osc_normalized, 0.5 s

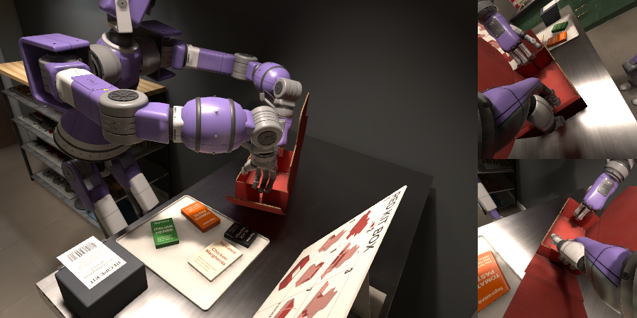R 578 -97 73, 0 -31 -95, -11 95 -30, 0, tips 64 95 80, 23 80 105, 4 84 111, -13 78 106. L 532 159 54, -3 23 -97, -18 96 23, 11, tips 16 -38 122, 24 -64 124, 6 -65 124, -10 -41 60. Base. Camera 818 -703 558, -37 78 -50, 89 46 5

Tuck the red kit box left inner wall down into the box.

[0.000, 0.000, 0.000, 0.000, 0.000, 0.000, 1.00, 0.000, 0.000, 0.000, 0.000, 0.000, 0.000, 0.000, 0.000, 0.000, 0.000, 0.000, 0.000, -0.004, 0.004, 0.019, -0.292, -0.044, -0.002, 1.00, 0.007, -0.029, -0.017, -0.004, 0.018, -0.006, 0.002, 0.013, -0.004, 0.000, -0.006, -0.008, 0.000, 0.000, 0.000]
